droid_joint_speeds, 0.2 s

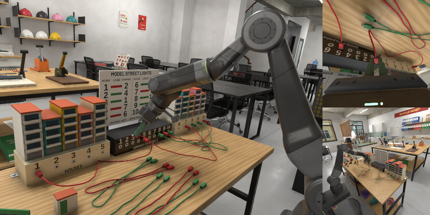R joints -12 38 75 16 40 -31, 685 109 125, 42 27 -87, -54 84 0, 12. Torso joints 323. Base. Camera 49 663 466, 66 -71 -26, -71 -70 8

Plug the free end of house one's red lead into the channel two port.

[-0.21, 0.24, 0.22, -1.29, -0.59, 2.35, 1.00, 0.000, 0.000, 0.000, 0.00]
